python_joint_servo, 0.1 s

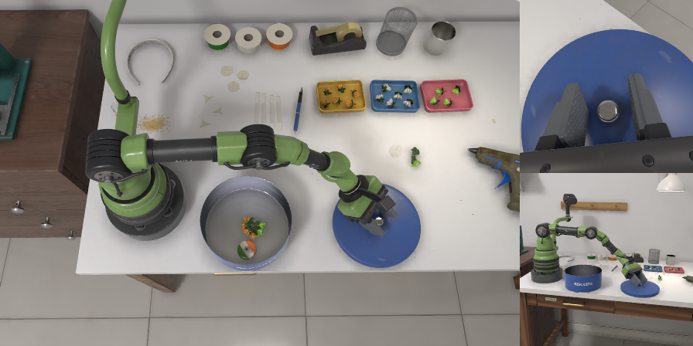R joints -4 86 49 -102 39 -69, 533 -58 794, 65 -50 -57, -61 -79 0, 41. Camera 259 -296 1689, 0 37 -93, 100 -1 0
arm.servo_j([-0.074, 1.496, 0.861, -1.788, 0.675, -1.211])
arm.gripper.move(0.041)

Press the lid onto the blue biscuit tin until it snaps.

arm.servo_j([-0.074, 1.496, 0.861, -1.787, 0.675, -1.212])
arm.gripper.move(0.040)
